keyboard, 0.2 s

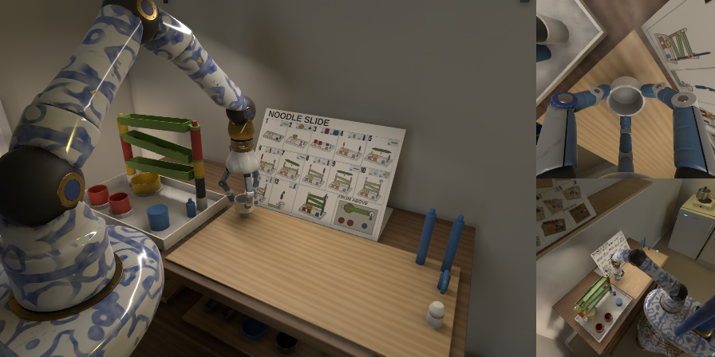R -68 485 853, 0 100 0, 99 0 -16, 50, tips 0 -33 146, 29 16 145, -28 17 146. Base. Camera 554, 0 44 90, 100 0 0

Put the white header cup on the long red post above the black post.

> r5 x15
